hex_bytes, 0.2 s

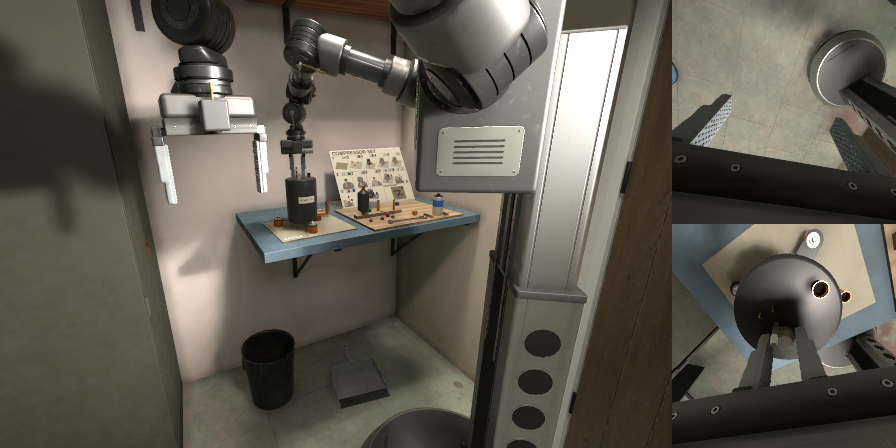R -142 145 1146, 0 100 0, 98 0 18, 26. L -165 73 434, 0 100 0, 86 0 51, 110. Base. Camera 356, -1 28 96, 100 3 0

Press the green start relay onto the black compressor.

80380F750800800800B43800800800800800800000800800800
